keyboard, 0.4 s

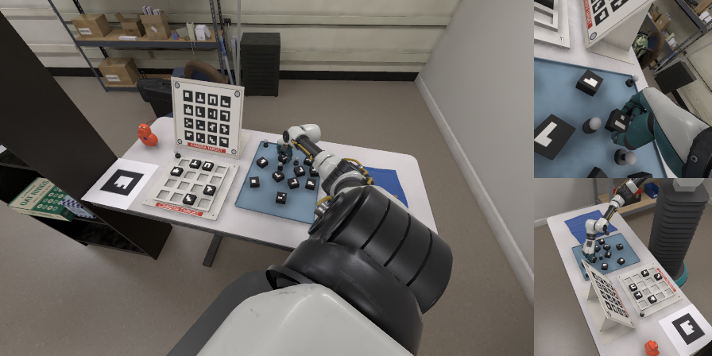R 82 703 684, 0 100 0, -61 0 80, 23, tips 15 20 125, 15 73 125, 6 44 74, -10 40 66, -21 40 59. Base. Head -50 51. Camera 732, 0 78 62, 100 0 0

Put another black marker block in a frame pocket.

> r44 s1 x17 thumb 1 13 -3 index 2 -14 -3 middle 0 0 -4 ring 1 0 -5 little 1 1 -4
